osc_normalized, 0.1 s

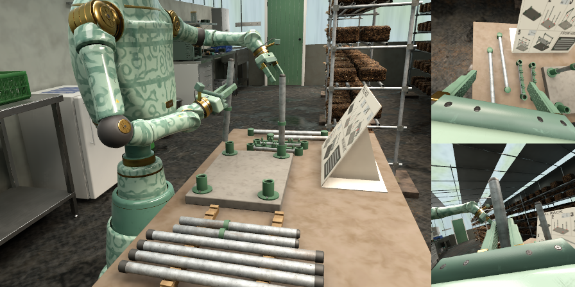R 353 80 297, 53 75 40, 83 -55 -7, 21. L 476 456 277, 56 -15 -81, -26 -97 0, 110. Base. Camera 665 -1134 483, -28 91 -30, 96 28 -4

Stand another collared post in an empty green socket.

[-0.041, 0.079, 0.000, 0.023, -0.043, 0.035, 1.00, 0.000, 0.000, 0.000, 0.000, 0.000, 0.000, -1.00, 0.000, 0.000, 0.000]
